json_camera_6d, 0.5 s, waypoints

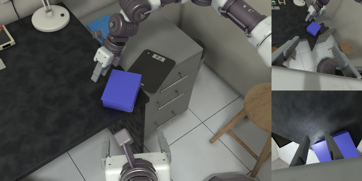R -132 -48 1033, -42 66 62, 46 -43 77, 44. L -4 107 628, -6 -33 94, 100 -8 4, 104. Camera 1038, 0 -59 -81
{"right": {"position": [-0.132, -0.048, 1.033], "rotation": [-0.782, -0.610, 0.125, 0.461, -0.432, 0.775], "gripper": 0.044}, "left": {"position": [-0.004, 0.107, 0.628], "rotation": [-0.060, -0.941, -0.332, 0.996, -0.077, 0.038], "gripper": 0.104}}

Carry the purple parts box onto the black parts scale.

{"right": {"position": [-0.077, -0.093, 1.046], "rotation": [-0.365, -0.774, 0.517, 0.826, -0.013, 0.564], "gripper": 0.044}, "left": {"position": [-0.012, 0.069, 0.794], "rotation": [-0.308, -0.846, -0.435, 0.943, -0.211, -0.257], "gripper": 0.104}}
